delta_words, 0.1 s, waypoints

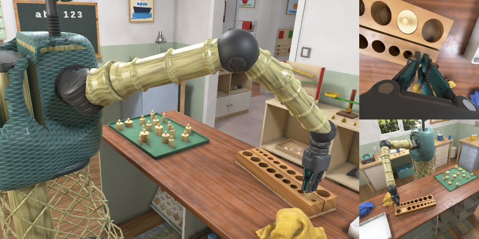R 515 624 959, -1 100 0, 42 0 -91, 6. Base. Camera 727, 1 36 93, 100 -3 0

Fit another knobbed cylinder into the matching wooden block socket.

R down 8 tipaway 1 close 6 B500500500
